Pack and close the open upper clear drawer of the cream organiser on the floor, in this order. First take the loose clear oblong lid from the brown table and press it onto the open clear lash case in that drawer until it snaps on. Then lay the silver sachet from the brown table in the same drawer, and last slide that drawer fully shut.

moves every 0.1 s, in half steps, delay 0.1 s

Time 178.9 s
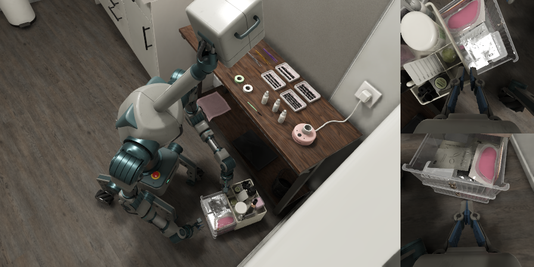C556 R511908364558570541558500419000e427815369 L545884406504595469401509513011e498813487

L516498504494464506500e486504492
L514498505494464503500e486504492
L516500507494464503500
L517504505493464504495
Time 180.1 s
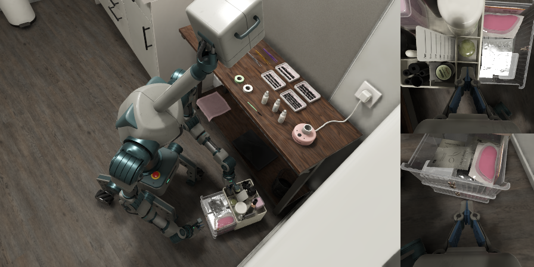C556 R511908364558571541558500419000e427815369 L552890408514593465406500465000e490815481

hold
hold
hold
R501498501
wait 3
L500498500
L500502500
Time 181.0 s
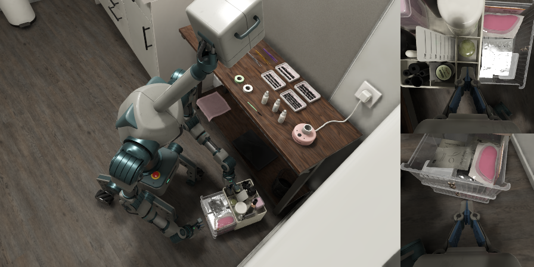C556 R512908364558571541558500419000e428815369 L552890408514593465406500465000e490815481

L500506500
L500508500
L500506500
L499506501
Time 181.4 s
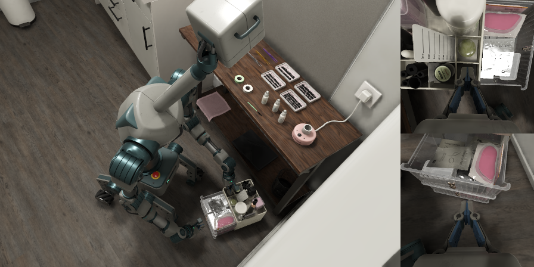C556 R512908364558571541558500419000e428815369 L552892408514593465406500465000e490815481

L499508501
L500508500
L500508500
L499508501
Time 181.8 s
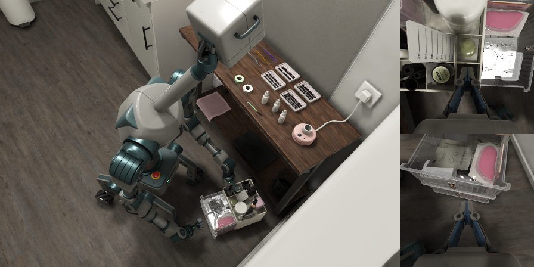C556 R512908364558571541558500419000e428815369 L552894408514593465406500465000e491815480

L497508500
L499508499
L500506500
L500496500
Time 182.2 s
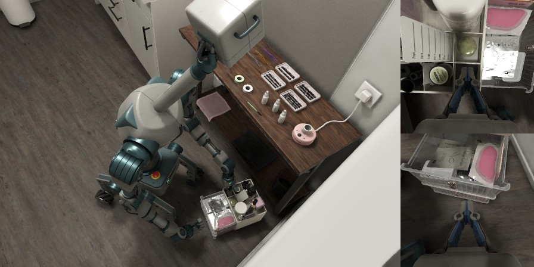C556 R512908364558570541558499419000e428815369 L552895408514593465406500465000e491815479

hold
hold
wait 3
L500500500
L500504500
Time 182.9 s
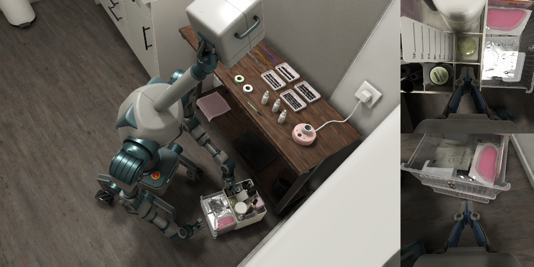C556 R512908364558570541558500419000e428815369 L552895408514593465406500465000e491815479

L500508500
L500510500
hold
hold
R507498501 L500512500
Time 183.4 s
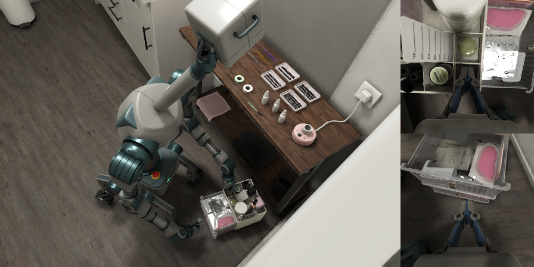C556 R512908364558570541558500419000e428815369 L552895408514593465406500465000e491815479

R514496505
R518496507
R520496508 L500510500
R523496508
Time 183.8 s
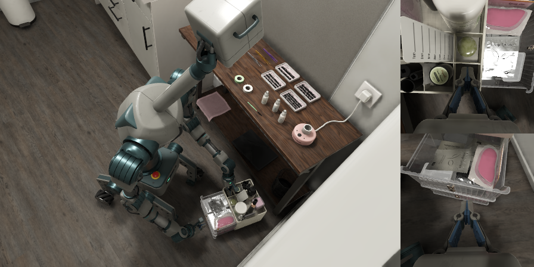C556 R514908365558570541558500419000e429815369 L552895408514593465406500465000e491815479

R523496508
R523498508
R521498510
R518496507
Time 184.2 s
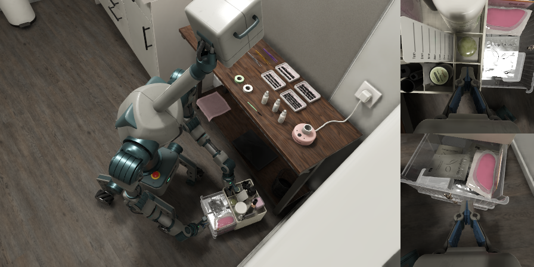C556 R519908367558570541558500419000e433815369 L552895408513593465406500465000e491815479

R517496505
hold
R504498501
hold
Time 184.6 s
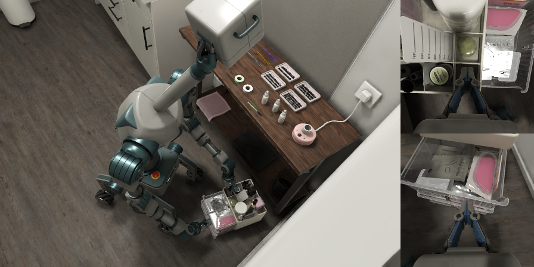C556 R522908368558570541558500419000e436816369 L552895408513593465406500465000e491815479

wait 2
R507498504
R517496508
R530496512
R538496515
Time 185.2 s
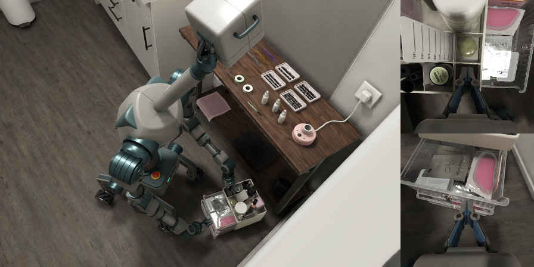C556 R524908369558570541558500419000e437816370 L552895408513593465406500465000e491815479

R544498515
R544498515
R543496516
R543496516
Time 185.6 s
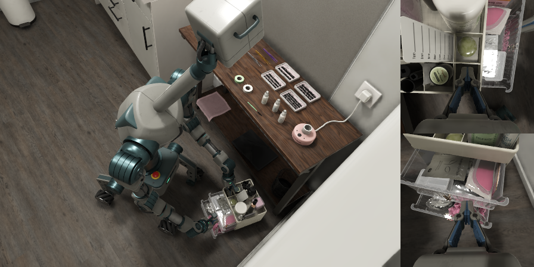C556 R531908371558570541558500419000e445815370 L552895408513593465406500465000e491815479

R538496515
R533496512
R526498511
R520498508
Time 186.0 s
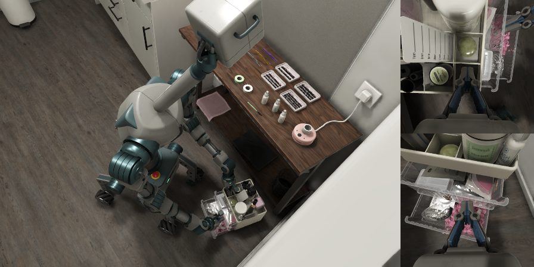C556 R541908375558570541558500419000e453814370 L552895408513593465406500465000e491815479

R514498505
R513496504
R509496503
hold
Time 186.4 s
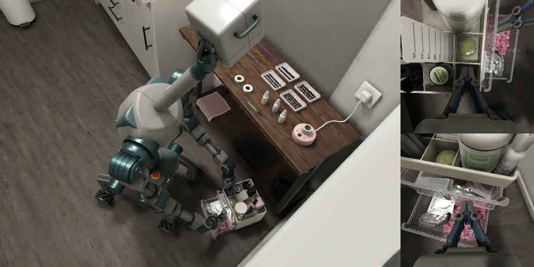C556 R544908376558570541558500419000e458813369 L552895408513593465406500465000e491815479

hold
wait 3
R501498501
R504498501
R504498501
